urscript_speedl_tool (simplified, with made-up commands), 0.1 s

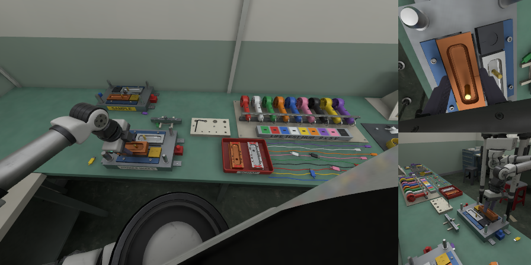R -275 493 315, 4 97 22, 4 -23 97, 46. Base. Head -22 52. Camera 584, 0 79 61, 100 0 0

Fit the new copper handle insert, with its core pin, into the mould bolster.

speedl(in_tool([0.001, -0.001, 0.006, -0.01, 0.01, -0.05]), a=5)
rq_move(172)
set_base([0.000, 0.000, 0.00])
set_head([0.00, 0.00])
